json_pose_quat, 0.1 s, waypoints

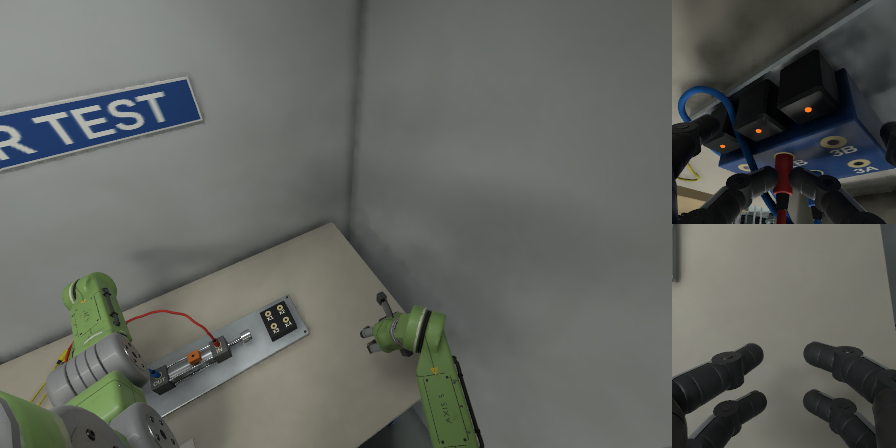R 429 -96 120, 37 21 -91, 50 -87 0, 26, tips 18 -21 146, 18 21 146, -18 21 146, -18 -20 146. L 291 587 69, -57 9 -82, -13 -99 -2, 107, tips 18 71 146, 18 -52 151, -18 -11 146, -18 11 146. Base. Camera 113 5 868, 68 2 -74, 3 -100 0
{"right": {"position": [0.429, -0.096, 0.120], "rotation": [0.054, -0.943, -0.251, -0.210], "gripper": 0.026, "thumb": [0.018, -0.021, 0.146], "index": [0.018, 0.021, 0.146], "middle": [-0.018, 0.021, 0.146], "ring": [-0.018, -0.020, 0.146]}, "left": {"position": [0.291, 0.587, 0.069], "rotation": [0.030, -0.952, 0.059, 0.299], "gripper": 0.107, "thumb": [0.018, 0.071, 0.146], "index": [0.018, -0.052, 0.151], "middle": [-0.018, -0.011, 0.146], "ring": [-0.018, 0.011, 0.146]}, "base": [0.000, 0.000, 0.000]}

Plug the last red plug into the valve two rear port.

{"right": {"position": [0.428, -0.097, 0.120], "rotation": [0.054, -0.944, -0.249, -0.211], "thumb": [0.018, -0.021, 0.147], "index": [0.018, 0.021, 0.147], "ring": [-0.018, -0.021, 0.146]}, "left": {"position": [0.289, 0.587, 0.070], "rotation": [0.028, -0.950, 0.058, 0.304], "thumb": [0.018, 0.072, 0.146], "middle": [-0.018, 0.026, 0.123], "ring": [-0.018, -0.025, 0.122]}, "base": [0.000, -0.001, 0.000]}
